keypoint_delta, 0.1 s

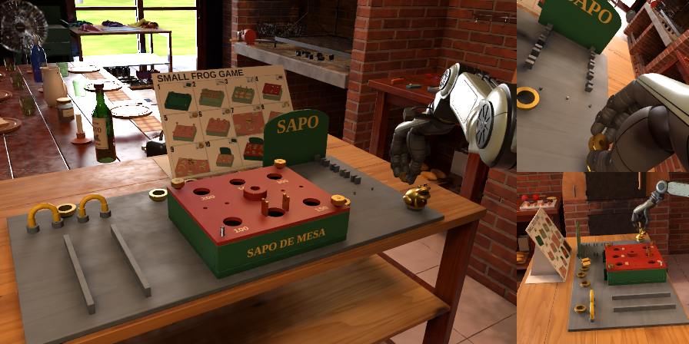R 353 409 972, 1 100 0, -17 0 99, 19, tips 19 37 148, 31 74 150, 8 75 150, -13 52 67. Base. Camera 522, 1 39 92, 100 -3 0

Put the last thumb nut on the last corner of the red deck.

R500501501497499514502499485t500513496i499495498m500493497r500500500
